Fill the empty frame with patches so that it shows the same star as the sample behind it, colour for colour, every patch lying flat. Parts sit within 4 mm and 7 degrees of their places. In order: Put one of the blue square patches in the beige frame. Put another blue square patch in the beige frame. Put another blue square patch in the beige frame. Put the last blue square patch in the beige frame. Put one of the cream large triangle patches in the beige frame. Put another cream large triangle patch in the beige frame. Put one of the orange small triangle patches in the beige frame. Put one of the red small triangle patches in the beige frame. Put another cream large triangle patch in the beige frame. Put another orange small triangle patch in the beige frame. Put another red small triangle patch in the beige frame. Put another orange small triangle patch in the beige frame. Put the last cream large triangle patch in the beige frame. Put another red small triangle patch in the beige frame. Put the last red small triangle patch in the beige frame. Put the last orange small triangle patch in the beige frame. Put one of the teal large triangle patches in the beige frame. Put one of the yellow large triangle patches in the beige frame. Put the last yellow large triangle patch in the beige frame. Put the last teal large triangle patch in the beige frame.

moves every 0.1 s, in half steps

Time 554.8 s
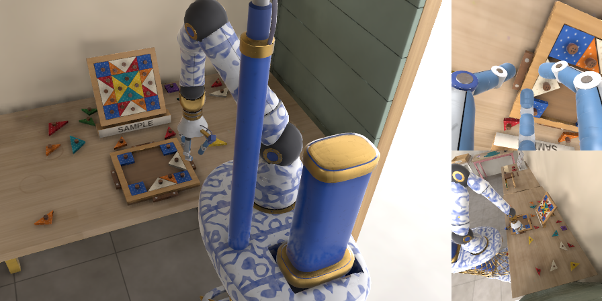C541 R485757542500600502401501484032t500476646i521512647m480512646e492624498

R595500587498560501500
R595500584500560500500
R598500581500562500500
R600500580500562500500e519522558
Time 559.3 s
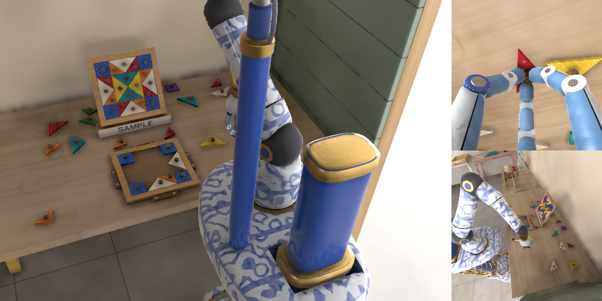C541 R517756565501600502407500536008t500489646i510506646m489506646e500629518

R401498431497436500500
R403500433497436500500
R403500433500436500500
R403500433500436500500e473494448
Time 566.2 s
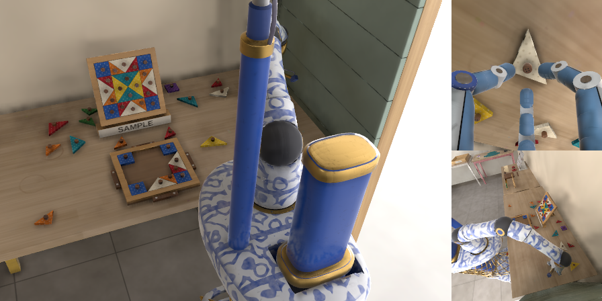C541 R551761625500600500409500458032t500476646i521512647m480512646e531665554

R498534501t500504501i496497500m504498500
R500532500t500504500i496497500
R500520500t500506500i496497500m504498500
Rt500506500i495498500m504498500
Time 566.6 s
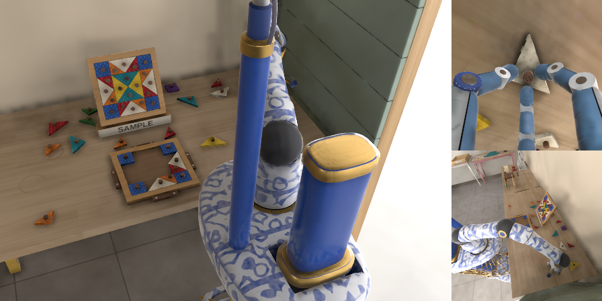C541 R551767625500600500409500458023t500481647i517509647m483510647e532668555

Rt500505500i495498500m504498500
R500500500t500505500i495497500m504497500
Rt500505500i495497500m504497500
Rt500505500i495497500m504497500
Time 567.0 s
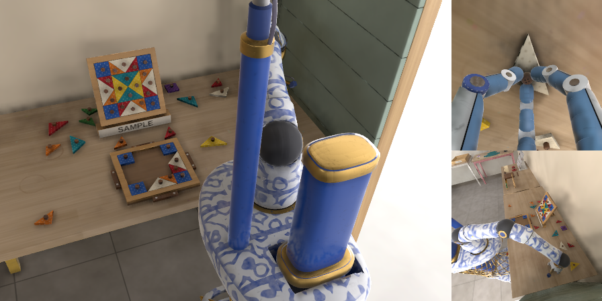C541 R551768625500600500409500458011t500487647i512507647m487507647e532669555

Rt500501499i498499499m502499499
R500492500t500505497i493496495m507496496
R500482500t500509495i488493492m512494493
R500470500t500511494i486492491m514492492
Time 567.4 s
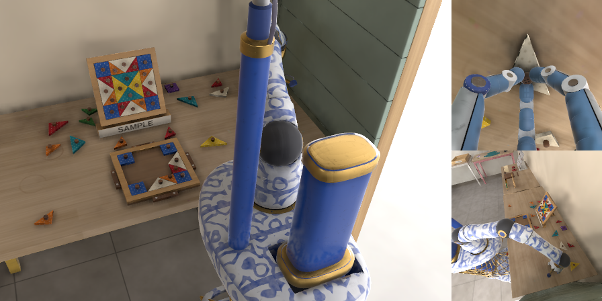C541 R551766625500600500409500458009t500488647i510506646m489506646e532667555

R498462497e488478491
R482458483500504500500
R462460469500508500500
R438474447499514498500
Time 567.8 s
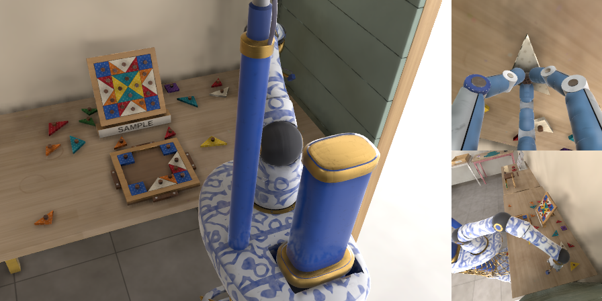C541 R548759623500600501408500460008t500489646i510506646m489506646e527659551

R419490431497518500500
R410498423497520500500
R409498421497520500500e433452450
R409498421499520498500e434458449
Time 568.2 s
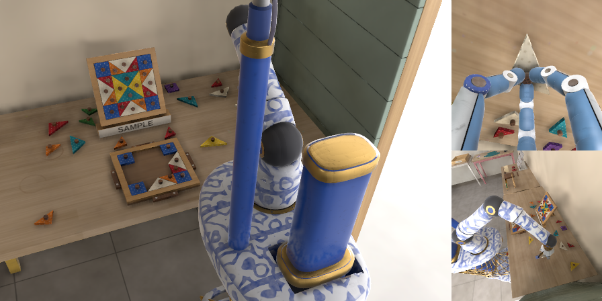C541 R528756606499600501403500474008t500489646i510506646m489506646e514647541

R409500421500520500500e440462447
R411500421498520501500e443468448
R411498421497520500500
R410500423497520500500
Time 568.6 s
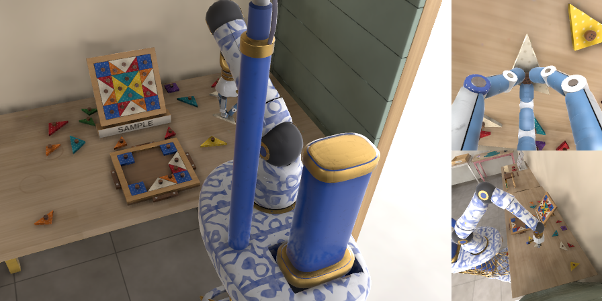C541 R511756592499600502401499487008t500489646i510506646m489506646e501639530

R410500423497520500500
R411500421498522501500
R411500421498520501500e453488438
R413500423498520501500
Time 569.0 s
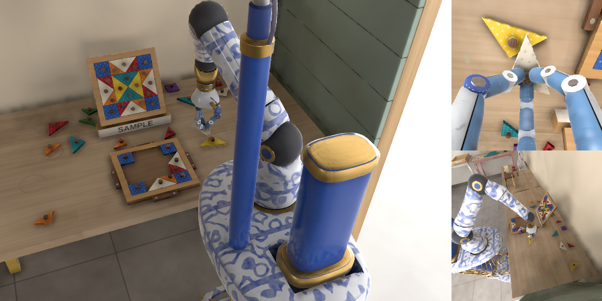C541 R489757573499600501400498505008t500489646i510506646m489506646e491635517

R410498423497520500500
R410498423499520498500
R413500423500520500500e460500433
R413500423498520501500e463504433
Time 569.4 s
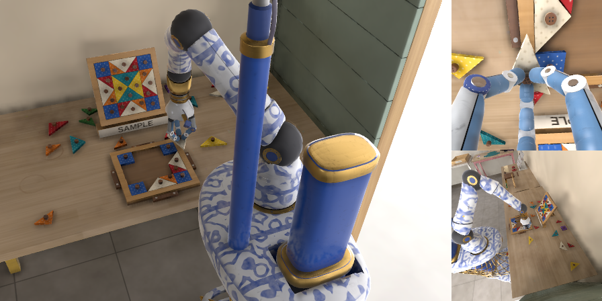C541 R469756557499600502402498520008t500489646i510506646m489506646e482634502

R413500423498520501500e465508434
R411500424500520500500
R411502421500520500500
R411504421498520501500
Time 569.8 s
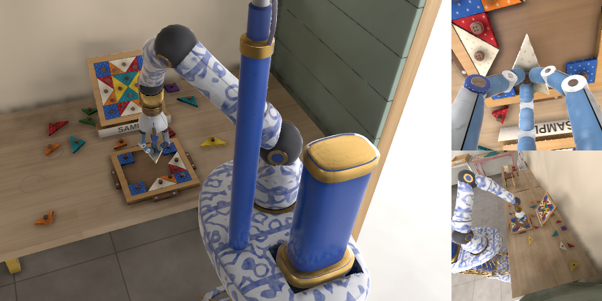C541 R449757540498600502406498535008t500489646i510506646m489506646e475636488

R415510426498520501500
R434516445500516500500e472526453
R457520462501510502500e477524470
R478512481
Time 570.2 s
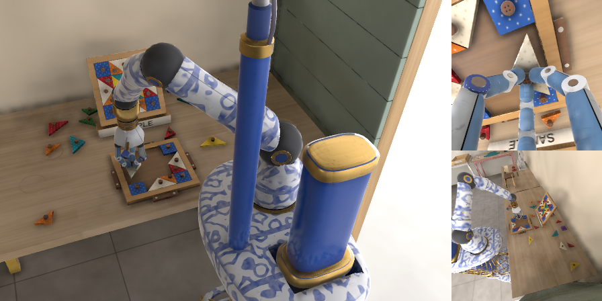C541 R434760528498600502411497546008t500489646i510506646m489506646e469642478

hold
R500500500498500501500
hold
hold
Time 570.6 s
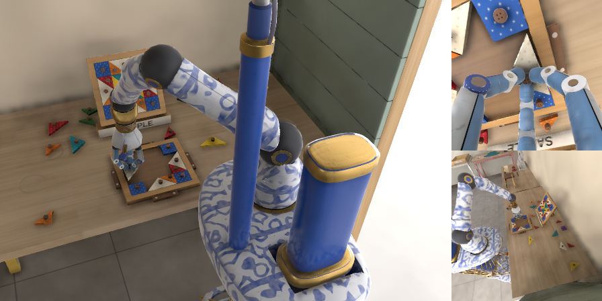C541 R433760527497600501411497546008t500489646i510506646m489506646e469642478

R500504500501502502500
R500508500
R500510500503502500500
R500510500503502500500
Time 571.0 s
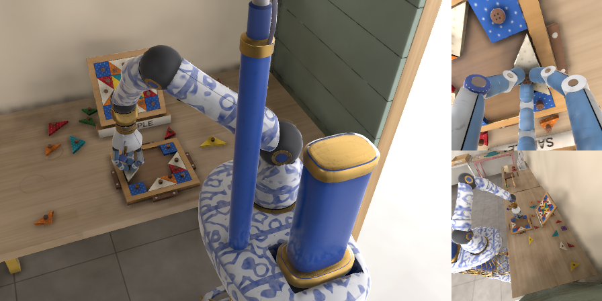C541 R433762527497600502412496547008t500489646i510506646m489506646e468643478

R502512499
R502512499m514492491
R500512500
R500510500
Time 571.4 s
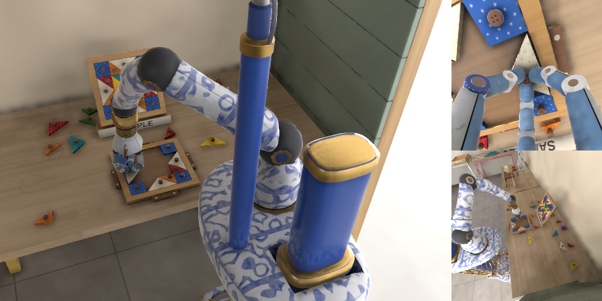C541 R433764527497600503412496548008t500489646i510506646m489506646e467644478

R500508500
R499504498
hold
hold
